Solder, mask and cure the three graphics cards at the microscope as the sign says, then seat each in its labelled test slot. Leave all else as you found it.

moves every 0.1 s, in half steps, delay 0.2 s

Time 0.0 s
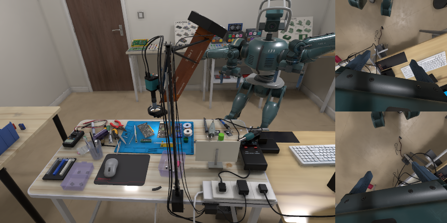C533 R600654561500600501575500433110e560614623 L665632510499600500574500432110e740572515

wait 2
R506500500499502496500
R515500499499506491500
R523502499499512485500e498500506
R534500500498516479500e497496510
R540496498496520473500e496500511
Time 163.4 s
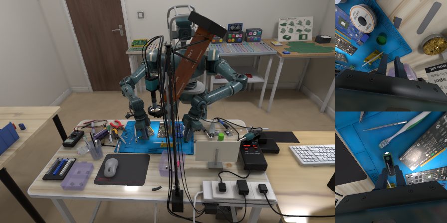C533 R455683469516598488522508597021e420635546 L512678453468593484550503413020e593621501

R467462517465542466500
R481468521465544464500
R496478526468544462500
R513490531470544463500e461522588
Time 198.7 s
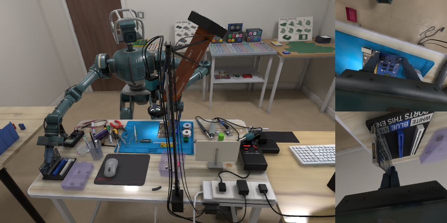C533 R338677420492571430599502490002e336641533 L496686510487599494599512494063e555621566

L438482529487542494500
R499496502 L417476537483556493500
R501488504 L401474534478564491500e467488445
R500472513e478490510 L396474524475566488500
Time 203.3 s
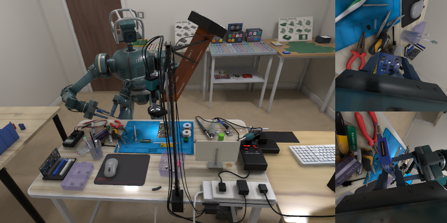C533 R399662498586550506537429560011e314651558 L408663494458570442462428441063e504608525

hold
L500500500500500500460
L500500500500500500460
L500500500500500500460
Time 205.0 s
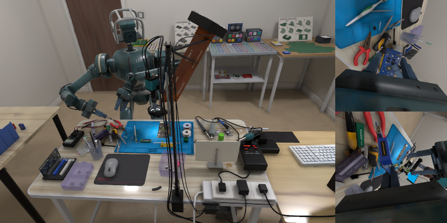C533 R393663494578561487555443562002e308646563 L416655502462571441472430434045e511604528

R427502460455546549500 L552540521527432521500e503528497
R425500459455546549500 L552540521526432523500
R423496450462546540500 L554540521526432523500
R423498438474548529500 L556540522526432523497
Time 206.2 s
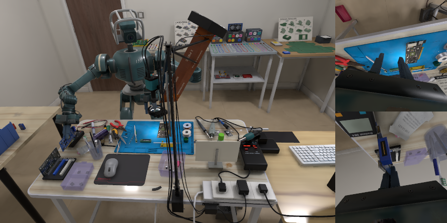C533 R349667447495571429600500493002e318646548 L464676517498594465592489464040e542623548

R494518414 L542526480510472509500
R496514419 L524518483507484504500
R497510436 L512508489504492501500
R499508458
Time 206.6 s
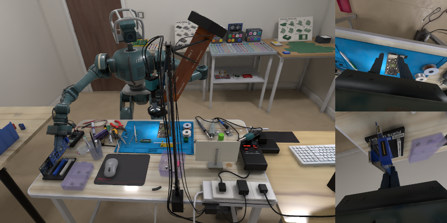C533 R347670427494571430600499491002e332643536 L477682514497596474599500488040e549624556

R500504479
hold
R501502498503498499500
hold
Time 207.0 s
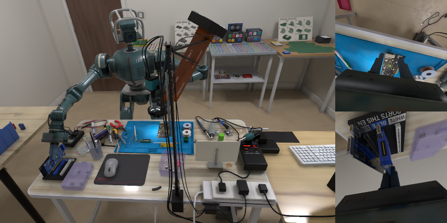C533 R347671419494570429600499491002e338640532 L478683513498597475600500491040e549624556

R500500500500500500500
hold
hold
R500504500 L499506496502500501500
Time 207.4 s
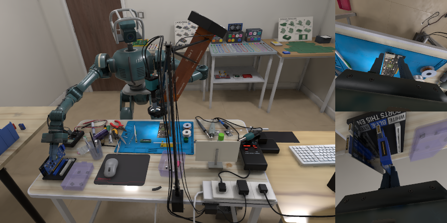C533 R347671419495571430600499491002e338640532 L478683513498597475600500490040e549624556

R502510501502500501500 L497516489504500501500
R502514501 L497526484504500499500
R500512500 L497530484504500499500
R500508500 L499526489504500501500
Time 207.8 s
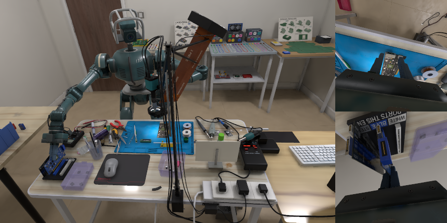C533 R347673419495571430600499491002e339640532 L478685512497597476600500490040e547626554

R502504501 L499520496
R502504501 L500510500
R500506500
L500504500
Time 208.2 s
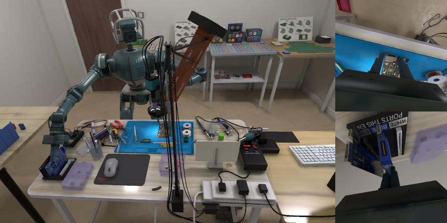C533 R347674419495571430600499491002e339641532 L477690510497598478600501490040e546627553

hold
hold
R500510500502500501500 L500504500500500500460
R500518500
R499526502504500499500
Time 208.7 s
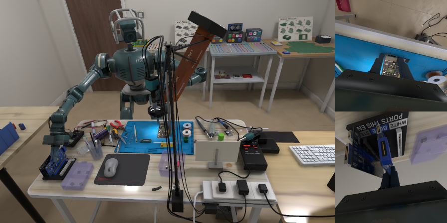C533 R347675419495571430600499491002e339641532 L477690510498598478600500490035e546627553

R499536502506500500500
R499540504508500501500 L498500499
R498550506509500499500 L499494502
R498558508 L500484506
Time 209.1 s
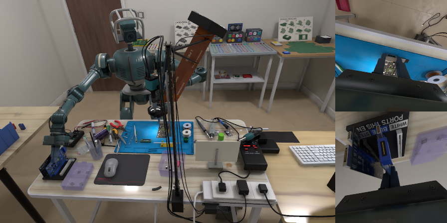C533 R347676419494572431600500492002e340641531 L477690510498597478600500490029e546627553

R499560508511500499500 L499476508
R498562508 L499478508
L500486506
L499494502
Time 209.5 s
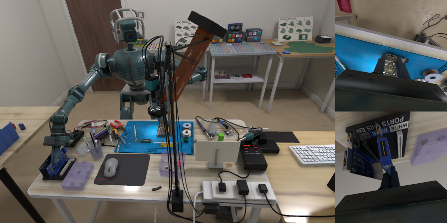C533 R347677419495571430600500492002e340642532 L478685512497597478600501490029e547626554

L499498497
hold
hold
hold
hold
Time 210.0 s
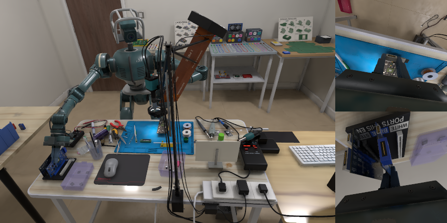C533 R347677419495571430600500492002e340642532 L478684513497597478600501490029e548625555

L498502493
L495504490
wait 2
L499502496
hold
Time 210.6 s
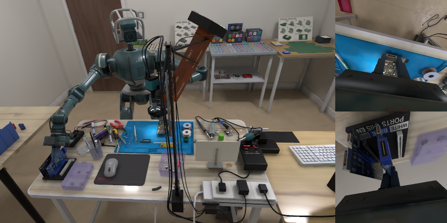C533 R347677419495571430600500492002e340642532 L478684513497597478600501490029e547626554

R498560508
R498552506511500497500
R499540504509500499500
R499524502506500500500
R500508500502500501500
R500500500
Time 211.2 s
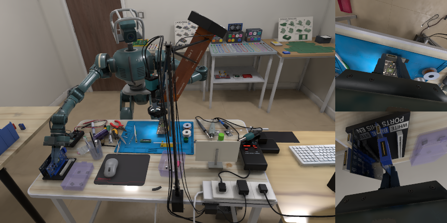C533 R347677419495571430600500492002e340642532 L477685512497598478600501490029e547626554

R500496500500500500500
hold
hold
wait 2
R500492500
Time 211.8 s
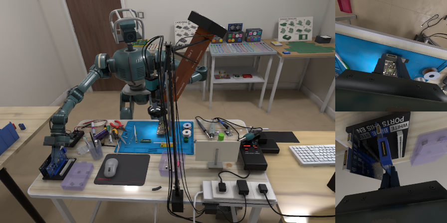C533 R347677419495571430600500492002e339642532 L477685512497598478600501490029e547626554

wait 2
L486496506499500504500
R500490500500500500519 L467490512499498508500
L441482519500494515500
R501496504 L418476520499492523500e474498469
R500496506 L398472510497492530500
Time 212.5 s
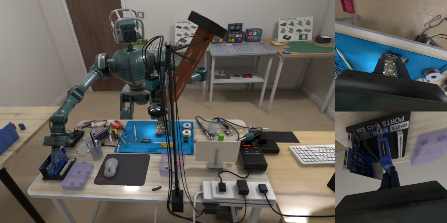C533 R347674419495571429600500493009e339641532 L472683514493597478600505492029e545626552

R501480511 L391468499497490537500
R502462528e465494516 L387468491498488539500
R502458547e447496529 L386468483496486539500
R504468575 L386470483497488537500
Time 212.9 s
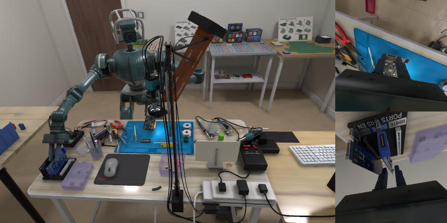C533 R348671421495571430600500492021e335641534 L450676515472593476596529499029e537628543

R507478603501500498505 L390470484497490535500
R512484619500498494500 L390470484497490530500
R523488625500494487500 L389470486495490528500e426518462
R538488625500486479500 L389470486496490526500e423518465
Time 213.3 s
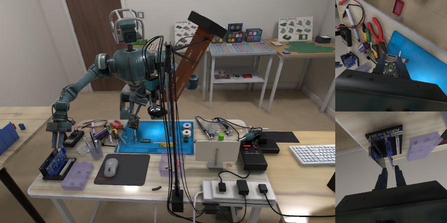C533 R349664440495571429600499492026e319644547 L425669512450582471584553506029e524634535

R548482625501478471500 L391470486496492526500e423520471
R557480623501474465500 L395472486498492527500
R565478619500472460500 L406474487497492524500
R571480607501474458500 L430480490496494518500
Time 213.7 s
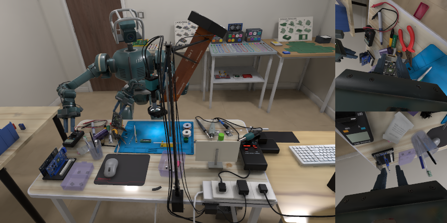C533 R357660467516569430598482504026e304642567 L400663509437570466571569510029e507638528

R573482588503478457500 L456488492498496512500
R574486559510486457500 L481494494
R571492533513494460500e502508501
R556496516510498470500e507514490
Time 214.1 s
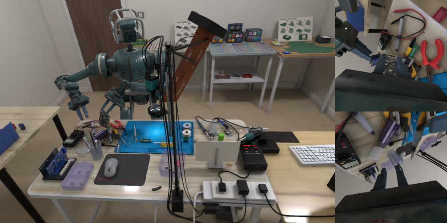C533 R372656489548560436586453519026e297637580 L386659507431562463562577513029e498641527

R537498508507498479500
R518498504
hold
R500500500 L500500500
